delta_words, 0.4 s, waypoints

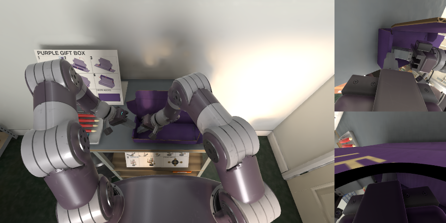R -139 746 404, -70 72 3, 72 70 -2, 0. L -167 699 404, 60 80 3, 80 -60 -8, 0. Base. Head 0 55. Camera 770, 0 82 57, 100 0 0

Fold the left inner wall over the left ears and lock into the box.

R left 7 up 3 near 1 tipleft 1 open 1 L right 12 down 6 tipaway 1 ccw 2 tipleft 26 B500500500 E500500
